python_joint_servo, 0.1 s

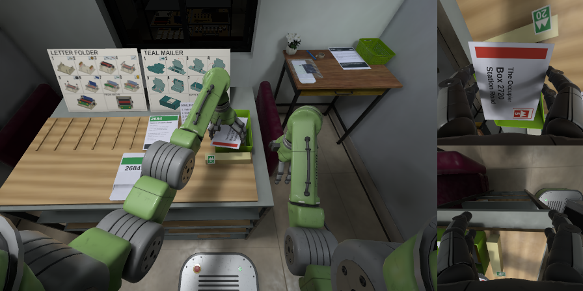R joints 5 -29 79 68 59 -146 -127, 462 -228 108, 9 0 -100, -100 -2 -9, 126, tips 19 -74 146, 18 74 146, -18 74 147, -18 -74 146. L joints -20 28 55 16 56 -125 -41, 585 -40 114, -9 -19 -98, 28 94 -21, 115, tips 18 66 147, 18 -65 147, -18 -64 147, -18 66 147. Torso joints 744. Base. Head 0 55. Camera 107 -1 730, 57 0 -82, 0 -100 0
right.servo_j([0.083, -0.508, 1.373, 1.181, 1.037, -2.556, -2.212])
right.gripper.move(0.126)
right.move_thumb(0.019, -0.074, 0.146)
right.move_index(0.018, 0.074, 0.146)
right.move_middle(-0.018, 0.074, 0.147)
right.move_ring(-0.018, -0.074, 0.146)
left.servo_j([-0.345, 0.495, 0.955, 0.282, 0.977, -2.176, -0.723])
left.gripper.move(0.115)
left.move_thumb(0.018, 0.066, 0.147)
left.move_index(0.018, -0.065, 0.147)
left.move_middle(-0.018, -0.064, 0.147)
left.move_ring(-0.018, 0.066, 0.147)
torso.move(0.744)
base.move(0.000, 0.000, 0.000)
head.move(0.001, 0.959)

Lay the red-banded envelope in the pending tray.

right.servo_j([0.082, -0.530, 1.434, 1.142, 1.035, -2.553, -2.213])
right.move_middle(-0.018, 0.074, 0.146)
left.servo_j([-0.358, 0.677, 0.753, 0.285, 0.948, -2.071, -0.604])
left.gripper.move(0.100)
left.move_thumb(0.018, 0.053, 0.149)
left.move_index(0.018, -0.040, 0.150)
left.move_middle(-0.018, -0.041, 0.150)
left.move_ring(-0.018, 0.038, 0.150)
torso.move(0.737)
